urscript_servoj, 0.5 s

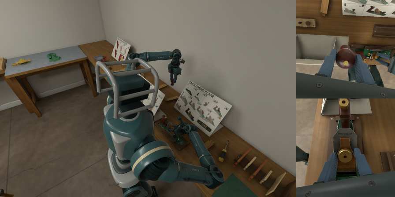R joints 61 25 -84 98 -92 48 132, 385 85 931, -12 70 -71, 95 30 14, 35. L joints 129 48 -117 82 -66 97 28, 497 316 1211, 0 0 -100, -2 -100 0, 38. Torso joints 468. Base. Camera -92 -459 1826, 33 69 -65, 90 -43 0
servoj([1.0582, 0.4324, -1.4692, 1.7155, -1.6071, 0.8400, 2.3032]) # right
rq_move(173) # right
servoj([2.2476, 0.8294, -2.0428, 1.4258, -1.1458, 1.6885, 0.4964]) # left
rq_move(167) # left
set_torso([0.468])
set_base([0.000, 0.000, 0.0000])

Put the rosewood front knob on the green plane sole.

servoj([1.0635, 0.4380, -1.4747, 1.7210, -1.6034, 0.8337, 1.1884]) # right
rq_move(184) # left
